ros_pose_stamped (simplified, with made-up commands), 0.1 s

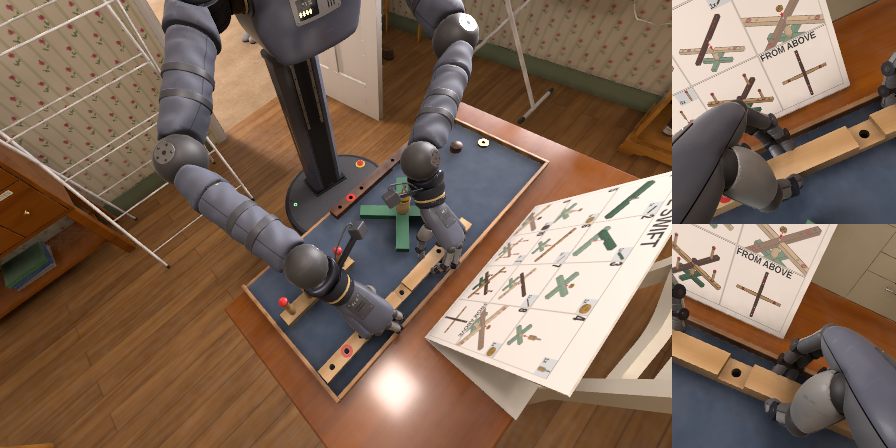R 678 -253 36, -5 30 -95, 99 17 1, 23, tips 16 28 124, 23 65 125, 6 65 125, -10 40 62, -21 40 56. L 653 -112 37, 5 -31 -95, -99 -17 0, 23, tips 15 -28 124, 23 -66 125, 6 -66 125, -10 -40 63, -21 -39 57. Base. Camera 812 -358 659, -50 19 -85, 55 82 -14
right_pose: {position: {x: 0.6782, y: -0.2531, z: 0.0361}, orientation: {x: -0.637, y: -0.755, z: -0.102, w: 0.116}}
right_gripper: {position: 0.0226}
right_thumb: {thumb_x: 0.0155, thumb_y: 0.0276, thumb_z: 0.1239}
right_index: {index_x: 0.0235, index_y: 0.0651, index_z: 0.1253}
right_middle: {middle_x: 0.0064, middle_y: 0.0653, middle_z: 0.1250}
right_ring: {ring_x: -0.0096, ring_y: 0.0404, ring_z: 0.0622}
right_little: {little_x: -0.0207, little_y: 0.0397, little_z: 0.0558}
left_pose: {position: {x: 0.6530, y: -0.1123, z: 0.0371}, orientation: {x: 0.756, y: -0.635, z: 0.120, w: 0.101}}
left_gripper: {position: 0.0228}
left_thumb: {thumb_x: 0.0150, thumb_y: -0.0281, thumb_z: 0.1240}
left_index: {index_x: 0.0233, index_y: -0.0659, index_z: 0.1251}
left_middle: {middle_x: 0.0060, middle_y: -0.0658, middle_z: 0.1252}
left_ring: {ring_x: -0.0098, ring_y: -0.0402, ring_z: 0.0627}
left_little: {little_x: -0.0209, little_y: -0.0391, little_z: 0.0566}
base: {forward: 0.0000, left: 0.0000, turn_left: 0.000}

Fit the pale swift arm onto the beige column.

right_pose: {position: {x: 0.6730, y: -0.2506, z: 0.0618}, orientation: {x: -0.651, y: -0.744, z: -0.104, w: 0.114}}
right_gripper: {position: 0.0080}
right_thumb: {thumb_x: 0.0175, thumb_y: 0.0485, thumb_z: 0.1171}
right_index: {index_x: 0.0219, index_y: 0.0534, index_z: 0.1216}
right_middle: {middle_x: 0.0060, middle_y: 0.0546, middle_z: 0.1212}
right_ring: {ring_x: -0.0096, ring_y: 0.0404, ring_z: 0.0592}
right_little: {little_x: -0.0200, little_y: 0.0392, little_z: 0.0545}
left_pose: {position: {x: 0.6531, y: -0.1089, z: 0.0628}, orientation: {x: 0.745, y: -0.648, z: 0.118, w: 0.103}}
left_gripper: {position: 0.0078}
left_thumb: {thumb_x: 0.0171, thumb_y: -0.0476, thumb_z: 0.1180}
left_index: {index_x: 0.0223, index_y: -0.0562, index_z: 0.1224}
left_middle: {middle_x: 0.0060, middle_y: -0.0550, middle_z: 0.1211}
left_ring: {ring_x: -0.0098, ring_y: -0.0402, ring_z: 0.0605}
left_little: {little_x: -0.0203, little_y: -0.0401, little_z: 0.0544}
